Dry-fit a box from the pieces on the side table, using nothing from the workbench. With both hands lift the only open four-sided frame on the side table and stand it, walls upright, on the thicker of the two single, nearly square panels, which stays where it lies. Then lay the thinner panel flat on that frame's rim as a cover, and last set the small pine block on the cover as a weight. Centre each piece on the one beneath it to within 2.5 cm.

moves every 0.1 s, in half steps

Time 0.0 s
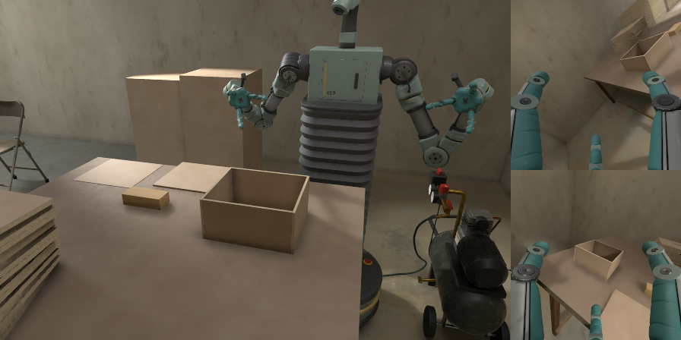C523 R490577588524507403407531479142t500418647i571541647m429541647e508616690 L660566531431507428428512569142t500582647i571459647m429459647e683627590

R501498501 L500498503
R501504501 L500504503
R501516501e500518500 L501518501e500518500
R500536503e500538500 L501536501e500538500
R500554503e501554501 L501552501e499554501
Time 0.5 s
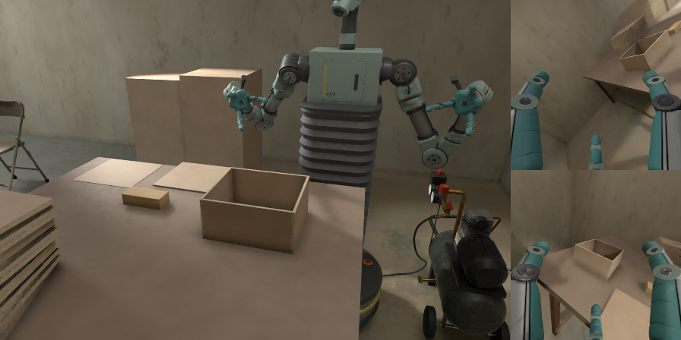C523 R491580588524507403407531479142t500418647i571541647m429541647e509619690 L660569531431507428428512569142t500582647i571459647m429459647e683630591

R499560501e506558500 L499560501e495558506
R499556501e504554501 L499556501e495554506
R500550503e500550500 L501550501e497552503
R500538503e493546499 L501538501e508544491
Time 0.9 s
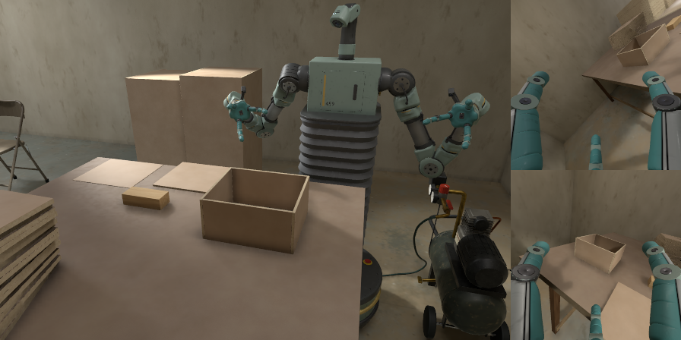C523 R490591588524507403407531479142t500418647i571541647m429541647e510629690 L660580531431507428428512569142t500582647i571459647m429459647e682641592

R501522501e487536499 L501522501e514530485
hold
hold
hold
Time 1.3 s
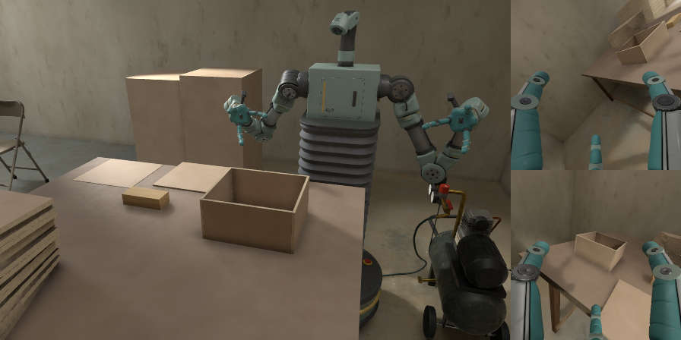C523 R490593588524507403407531479142t500418647i571541647m429541647e508633690 L660583531431507428428512569142t500582647i571459647m429459647e684644590

hold
hold
hold
R499496501499500499500
R494490497496500496500
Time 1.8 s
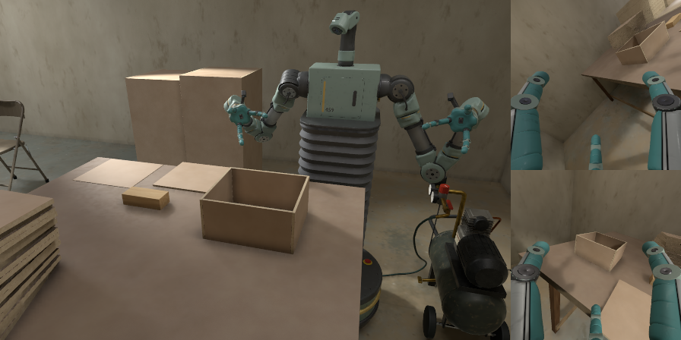C523 R490593588524507403407532479142t500418647i571541647m429541647e508633690 L660583531431507428428512569142t500582647i571459647m429459647e684644590

R486480492493500490500
R477468487488500483500e478504480
R467454480483500474500e469504472
R455440478477500466500e464508462
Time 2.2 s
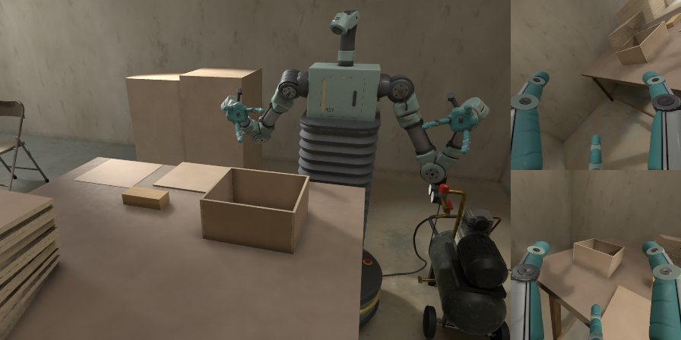C523 R487588586524498403411539477142t500418647i571541647m429541647e505634686 L660583531431507428428512569142t500582647i571459647m429459647e683644590

R441428473473500459500e457510449
R427420473468500452500e452512440
R411412472464498445500e449510431
R390410475461498439500e449510423
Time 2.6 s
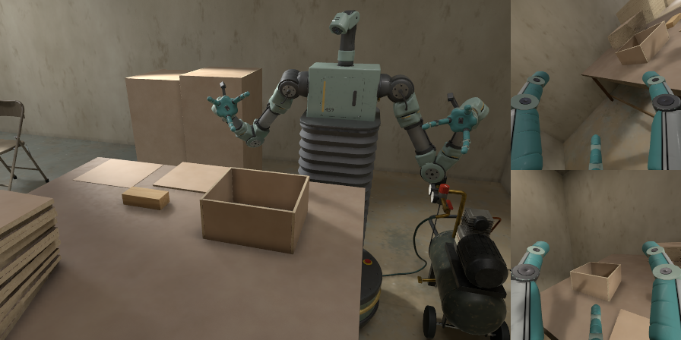C523 R474574581521474406425558467142t500418647i571541647m429541647e496636676 L660583531431507428428512569142t500582647i571459647m429459647e683644590

R370412475458500434500e450508416
R349422478456502427500e454506411
R332436478456502421500e457504405
R317452478454502417500e458500401
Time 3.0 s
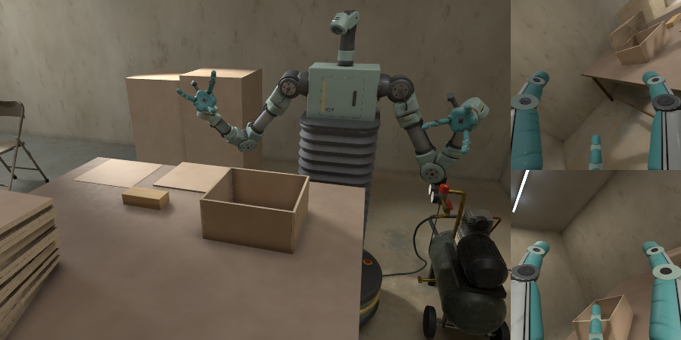C523 R448559576503445417455573449142t500418647i571541647m429541647e487636660 L660583531431507428428512569142t500582647i571459647m429459647e683644590

R307470477454502414500e459494397
R301486474454502411500e460486395
R302502470454500411500e460478395
R303518465454498408500e459468397
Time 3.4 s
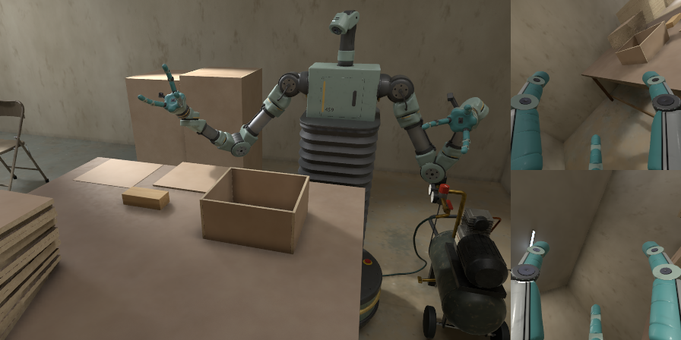C523 R411555572469431435495569428142t500418647i571541647m429541647e479634641 L660583531431507428428512569142t500582647i571459647m429459647e683644590

R309534462455498407500e459460400
R317544465454498406500e462452402
R329554473448500406500e465446405
R342560488441500405500e468442408
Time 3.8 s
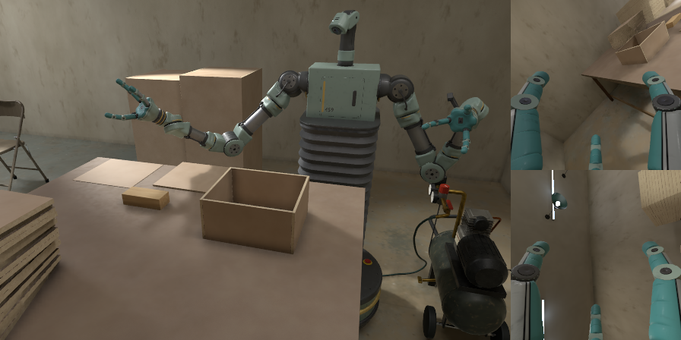C523 R376562566433442454529538412142t500418647i571541647m429541647e472626623 L660583531431507428428512569142t500582647i571459647m429459647e683644590

R356570503431498404500 L503498503
R375574521415496403500
R398584528400494405500
R424594523387494407500
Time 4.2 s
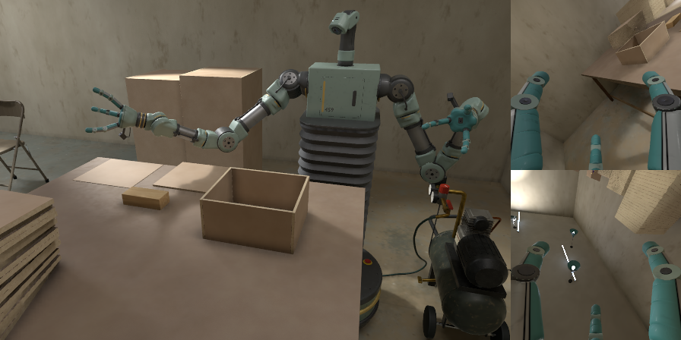C523 R351576569408472472535472411142t500418647i571541647m429541647e468615609 L660583531431507428428512569142t500582647i571459647m429459647e683644590

R449600508382492413500
R474596487384492420500
R493586466392490428500
R508572450404490439500
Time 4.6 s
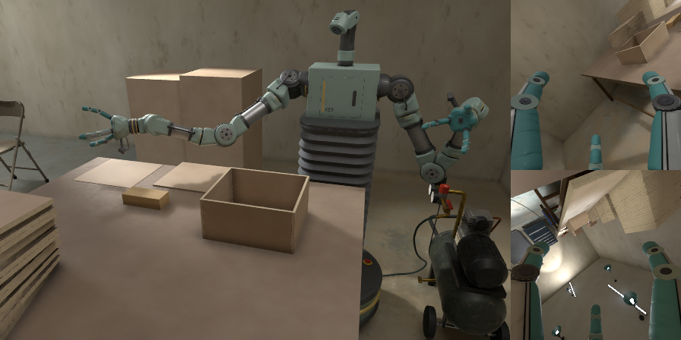C523 R344595568403504475507409458142t500418647i571541647m429541647e469607596 L660583531431507428428512569142t500582647i571459647m429459647e683644590

R515556443416492447500
R520544440427492455500
R522530441438492461500
R522522447449492469500
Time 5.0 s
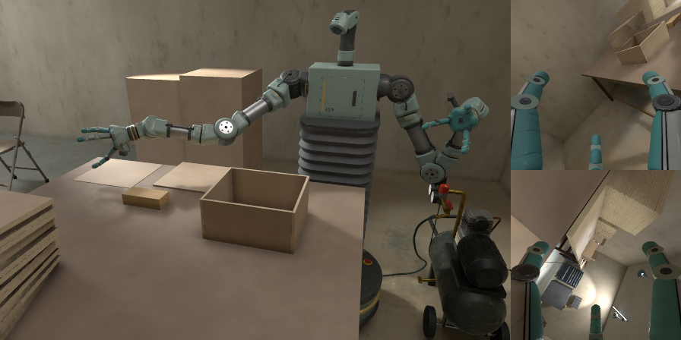C523 R347605556408518464479402505142t500418647i571541647m429541647e470601588 L660583531431507428428512569142t500582647i571459647m429459647e683644590

R518512460461494478500
R513506474475496485500
R509500487488498492500
hold
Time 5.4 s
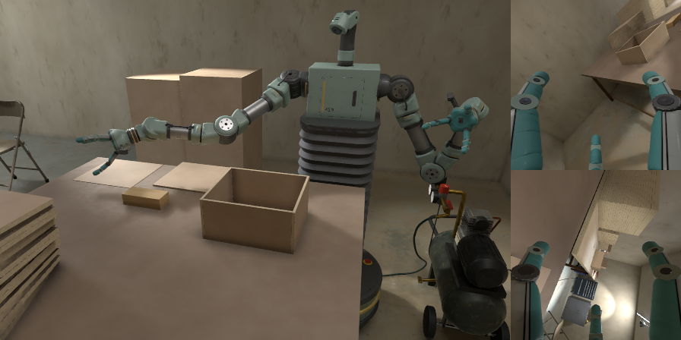C523 R349607550412521458468408522142t500418647i571541647m429541647e471599586 L660583531431507428428512569142t500582647i571459647m429459647e683644590

hold
R501496501500500500500
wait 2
R502514507t500508500i493496500m507496500
R505534510499500501500t500509501i495497501m505497501
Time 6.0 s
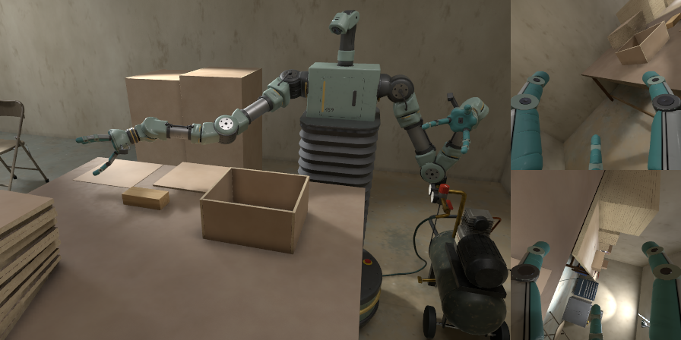C523 R349608550412521458467408522142t500420647i569540647m431540647e471599586 L660583531431507428428512569142t500582647i571459647m429459647e683644590

R505552510t500510503i487493504m513493504
R505556507t500502499i497498499m503498499
R502548504i500500498m500500498
R502536504t500499498i502501497m498501497
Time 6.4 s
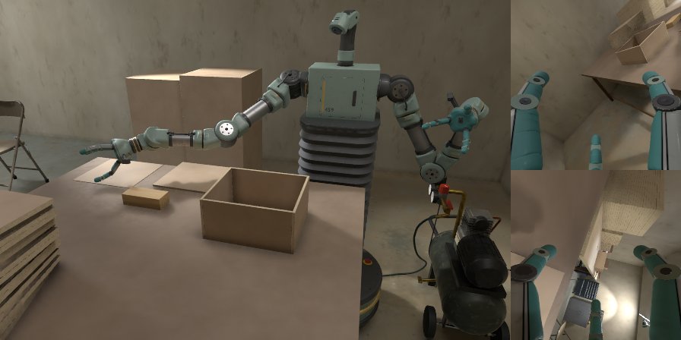C523 R350618551412520458468408523126t500428647i561535648m439535648e471604590 L660583531431507428428512569142t500582647i571459647m429459647e683644590

R502522504t500502500i500500499m500500499
R503516503t500509502i487493502m513493502
Rt500501500i499499500m501499500
Rt500499499
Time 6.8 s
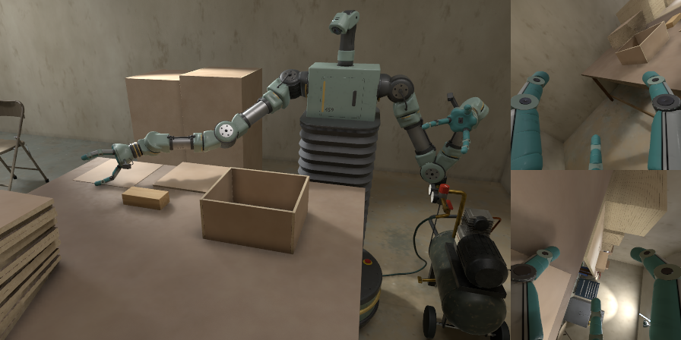C523 R350622551412520458468408523115t500433648i556532648m444532648e470606592 L660583531431507428428512569142t500582647i571459647m429459647e683644590

hold
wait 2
Rt500499500
R504492501
R506492503
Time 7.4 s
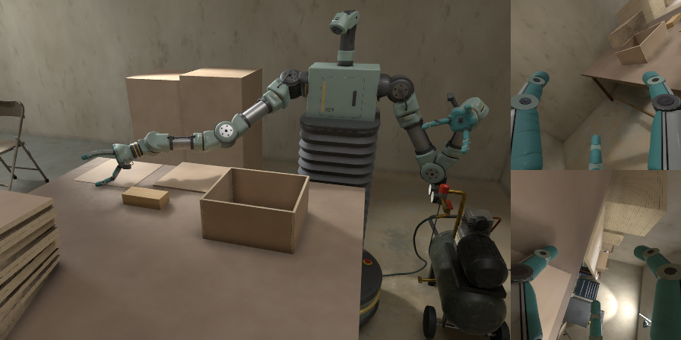C523 R350622551412520458468408523124t500430647i560535647m440535647e470606592 L660583531431507428428512569142t500582647i571459647m429459647e683644590

hold
hold
hold
R502496518500502497500
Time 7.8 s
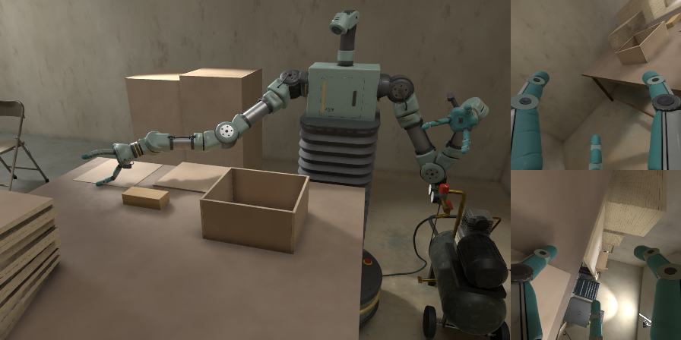C523 R350621551412521458468408523124t500430647i560535647m440535647e471606592 L660583531431507428428512569142t500582647i571459647m429459647e683644590

R503496535503502494500
R498496552507506487500
R494498560511508480500
R492498558510508477500
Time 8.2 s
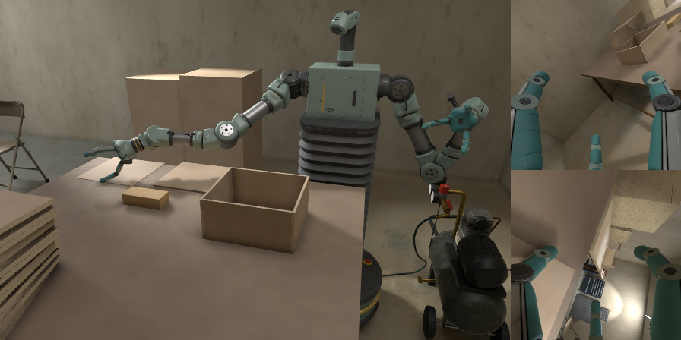C523 R349622560412530462461410520123t500430647i560535647m440535647e471605590 L660583531431507428428512569142t500582647i571459647m429459647e683644590

R493498548508506480500
R497498530
R499496513503502494500
hold
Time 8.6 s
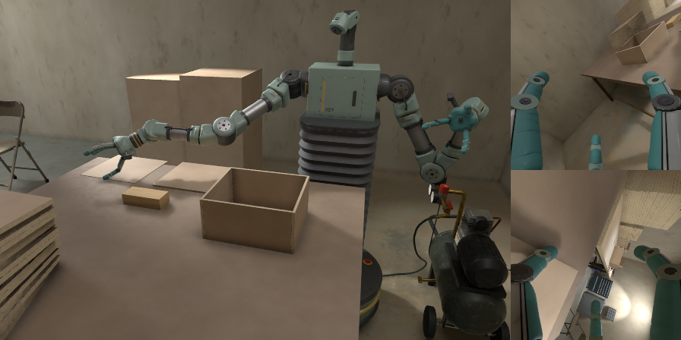C523 R348622565414537465455413519123t500430647i560535647m440535647e469601590 L660583531431507428428512569142t500582647i571459647m429459647e683644590

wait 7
R503496503
hold
hold
hold
R501474499t500505500i496498500m504498500 L484502485507502501500t500496500i496502500m504502500
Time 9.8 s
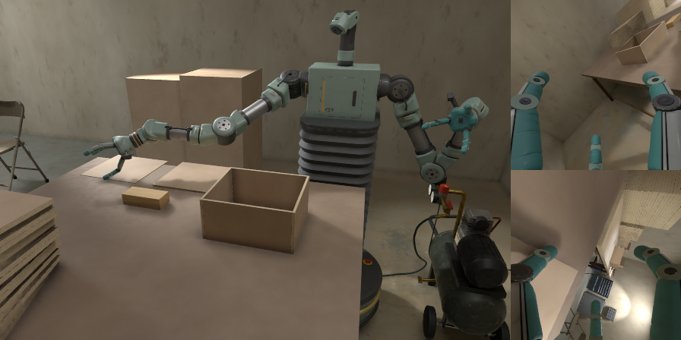C523 R348622565414537465454413518123t500430647i560535647m440535647e469601590 L660583531431507428428512569142t500582647i571459647m429459647e683644590

R505450494t500513500i489494500m511494500 L465506465516506504500t500488500i489506500m511506500
R527436476497500494500 L441512440527510506500t500488500i490506500m510506500e505484445
R553442457495498487500t500508500i490494500m511494500 L426516424536514506500t500491500i491506500m509506500e501480428
R578456439492498482500t500504500i489494500m511494500 L416520414540514507500t500494500i491506500m509506500e498474417
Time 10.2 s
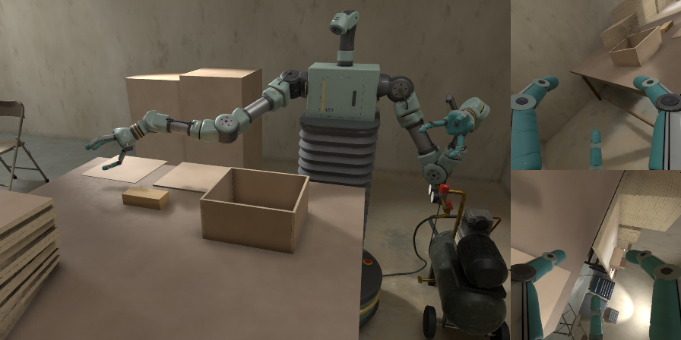C523 R354613559416541463450416520096t500443647i548528647m452528647e472597583 L648585520426517435433497574119t500568647i558467647m442467647e684642582

R592468430489498479500t500503500i489494500m511494500e566460411 L410520414541514505500t500495500i490505500m510505500e492470411
R600480427489498476500t500506500i490494500m510494500 L406520419543514507500t500495500i490505500m510505500e485470410
R600482427489496476500t500508500i496497500m504497500 L402518423543514504500t500493500i490505500m510505500e475468409
R600484427491496475500t500509500i496498500m504498500 L399520426543512504500t500492500i490506500m510506500e465466411
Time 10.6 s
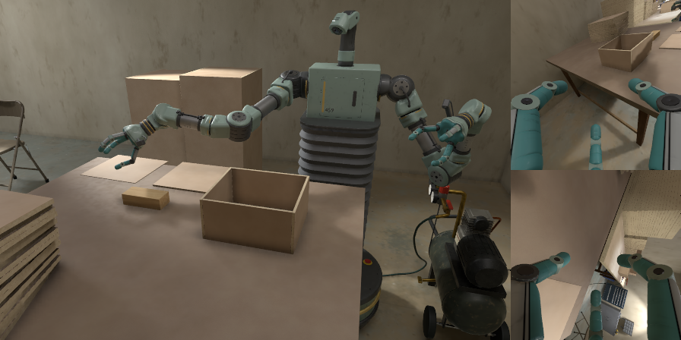C523 R371609546423549459439425524075t500451647i538522647m462522647e485590567 L631590505420530448441475576095t500560647i546473647m454473647e682637567

R600484427489496476500i499500500m501500500 L397520432544512502500t500492500i496502500m504502500e455466413
R600486427490498475500t500505499i490495498m510495498 L394520435544510502500t500492500i496502500m504502500e446468414
R600486427491498475500t500503500i498499500m501499500 L391518438544510502500t500492500e439466416
R599486425490496475500t500506499i494496499m506496499 L389520444544510500500t500501499i495503499m505503499e433464422
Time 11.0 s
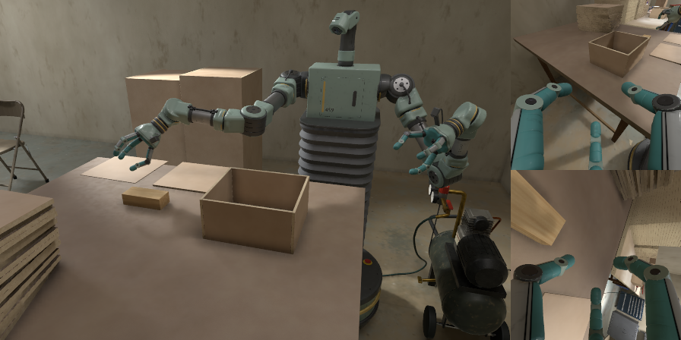C523 R390608532432558454428437527064t500457646i533519646m467519646e498582557 L612594493417541463446454570081t500550647i541476647m459476647e673631551

R599484425489496476500t500503501i503501501m497501501 L386520449544510500500t500492499i485509497m515509497e442458427
R599484425489496476500 L385518454544508500500t500497500i497502500m503502500e439456433
R600484427489498476500 L382520457544508500500t500497500i505498501m495498501e442452436
R599484428489498476500m498501500 L380518462544508497500e428452439
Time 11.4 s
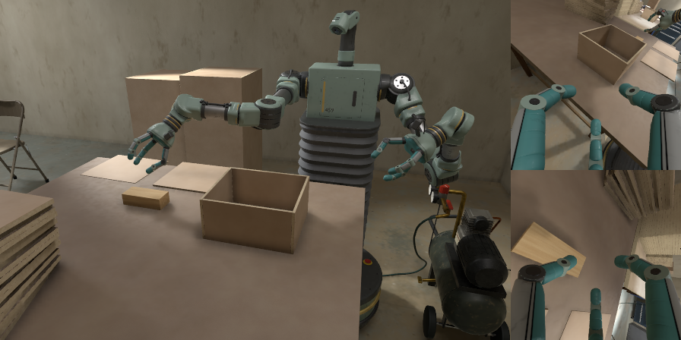C523 R408605518442563449419450530065t500459647i535520647m465520647e510574550 L591599485415550481449436558073t500547646i538478647m462478647e663623539

R599486428491496475500i501501500 L378520467544508497500m495497500e423448442
R598486427490496475500 L376518472545508495500e416446447
R598486427490496475500 L375520477544506494500e406446451
R600486427489496476500 L372518482542506493500e395444458
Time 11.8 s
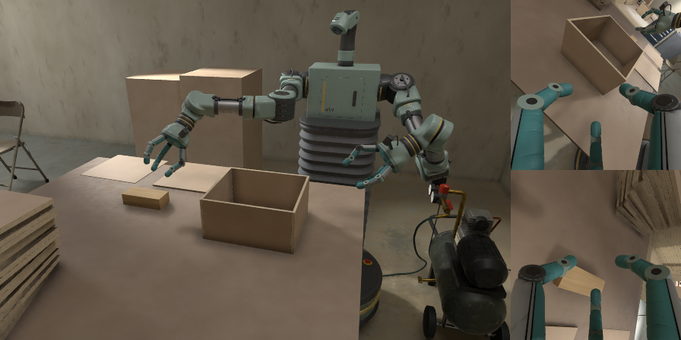C523 R426604504453568444412465531066t500459647i536521647m464520647e522567547 L569603480417555500449424541078t500547646i541477647m459476646e649614529

R599484428489496476500 L372520485542506493500e385440465
R599484428489496476500 L375518491542506493500e390428466
R598484427492496476500 L381518493541506491500e396420474
R599486425489496476500 L404514495532504492500
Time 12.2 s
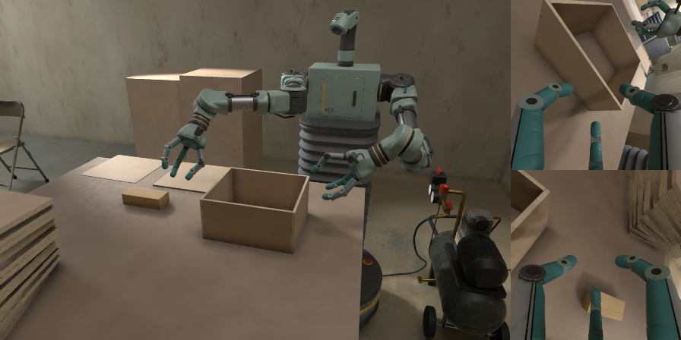C523 R444602490465571439407480530066t500459647i536521647m464520647e532561546 L546607478420557519447418522078t500547646i541477647m459476646e630602524

R599486425489498476500 L429508497522502493500
R598486430489498476500 L462504500511500497500
R592486435491498478500
R576488447492496482500
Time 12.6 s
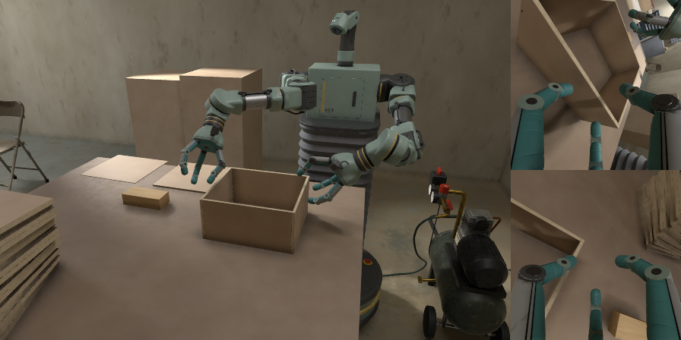C523 R461600477476571434405495530066t500459647i536521647m464520647e539557546 L539608478422558524445418517078t500547646i541477647m459476646e621595522

R555490461495496487500
R529494480
hold
R501498501499500499500
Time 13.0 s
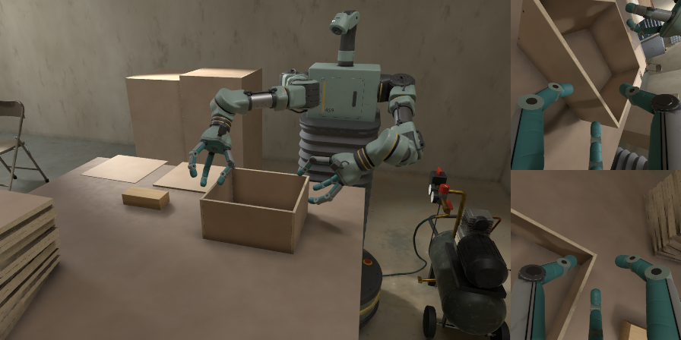C523 R466599473479571432404499529066t500459647i536521647m464520647e541556546 L539608478422558523445418517078t500547646i541477647m459476646e621595522

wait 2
R502496504
hold
L503496506
L503494508
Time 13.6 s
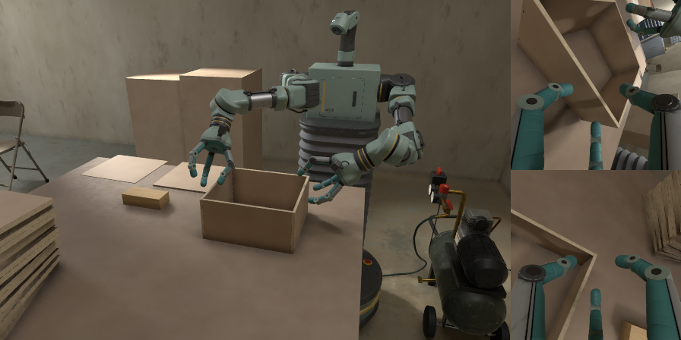C523 R466599473480570432404500529066t500459647i536521647m464520647e541556546 L539608478422558523445418517078t500547646i541477647m459476646e621595522

hold
hold
hold
R499518499t500503499i498499500m502499500 L497514506t500498500i498501500m501501500
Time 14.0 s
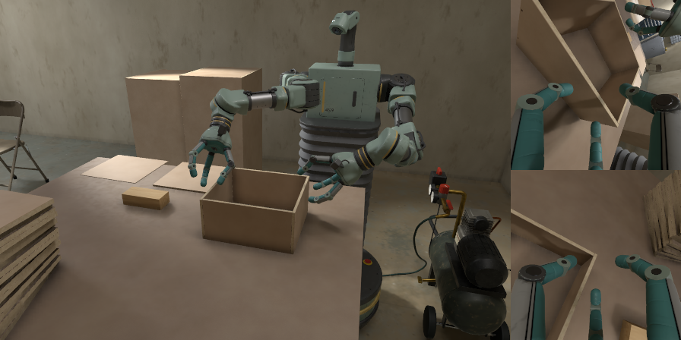C523 R466599473480570432404500529066t500459647i536521647m464520647e541556546 L540608478422558523445418517078t500547646i541477647m459476646e621595522

R498538496t500506499i496497500m504498500 L493534507t500491494i491505491m509505492
R498556493i496497500m504498500 L489552509t500488490i489506489m510506490
R497558492t500505500i495497500m504498500 L488554508t500487488i489506488m511507488
R495552493t500504500i495498500m504498500 L486540509t500489492i491505493m510506493
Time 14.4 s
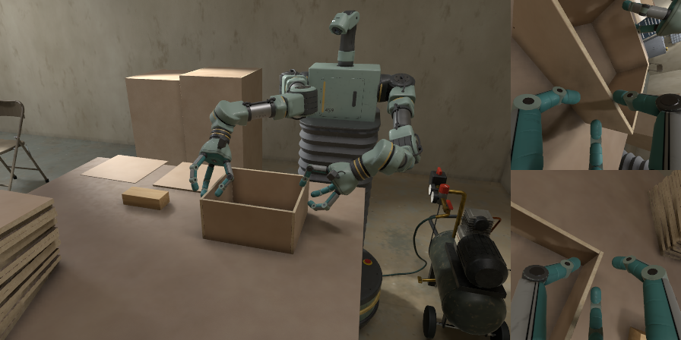C523 R466609471480571432404500528054t500466646i531517647m469518647e540562545 L537616479421557523445418517050t500535636i528484635m472484635e620599524

R496538496t500504500i495498500m504498500 L489526509t500494498i491505497m509505496
R497522500t500504500i495498500m504498500 L493520507t500499504i492505499m508504499
Rt500504500i496497500m504498500 L500506503500500500500t500506505i489506499m511506499
Rt500504500i496497500m504497500 Lt500503501i497501498m503502498
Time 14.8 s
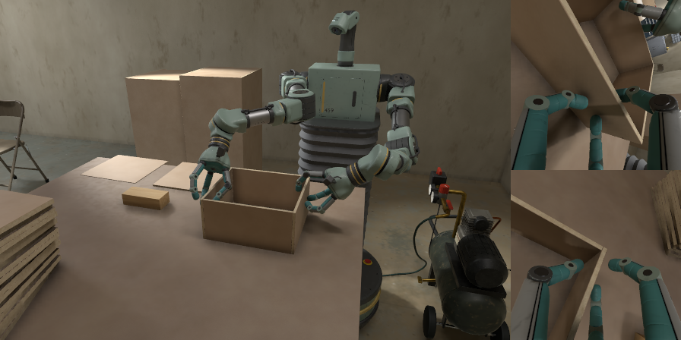C523 R465614470480571432404500529043t500471646i525515647m473515647e539565545 L536620479422557523445418517035t500537640i517490633m483490633e619600525

Rt500504500i496497500m504497500 Lt500491492i492505495m508505495
Rt500504500i495497500m504498500 Lt500493493i497502500m503502500
Rt500504500i495498500m504498500 Lt500488496
Rt500504500i495497500m504498500 Lt500502499i501499502
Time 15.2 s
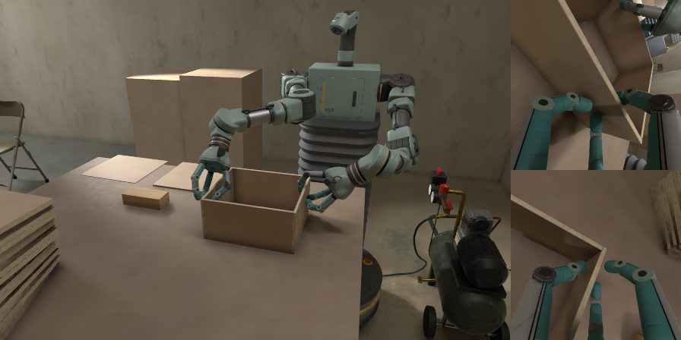C523 R465613471480570432404500529032t500476646i520512647m478513647e539565545 L536619480422557523445418517023t500529634i513492631m487492631e619600525

Rt500504500i495497500m504498500 Lt500497497i495503497m505503497
Rt500504500i495497500m504498500 Lt500491493i489507491m511507491
Rt500504500i495497500m504498500 Lt500486493i485509488m514509488
Rt500504500i495497500m504497500 L503496503t500488494i490506492m510506492
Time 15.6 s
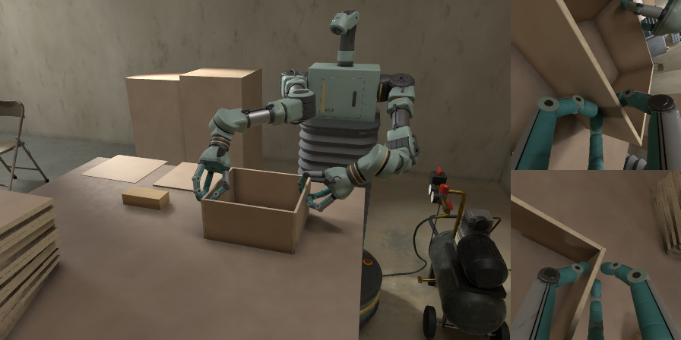C523 R465613471480571432404500529021t500481646i514508647m483510647e539565545 L536620480422558523445418517011t500526632i506497625m493497626e619600525

Rt500499500i495497500m504497500 Lt500489494i492504496m509505495
Ri495497500m504497500 Lt500490493i492504496
Ri495497500m505498500
Ri495497500m505498500 Li491504495m509504494
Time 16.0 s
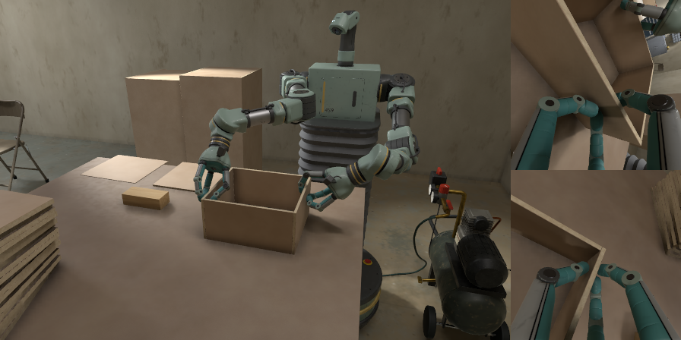C523 R465613471480570432404500529013t500480646i508505647m488507647e539565545 L536619480422558523445418517011t500526633i506498626m493497626e619600525

Ri495497499m505497500
Rm505497499
Rm505497499
Ri498499500m505497500
hold
Rt500508497i488494493m511494493
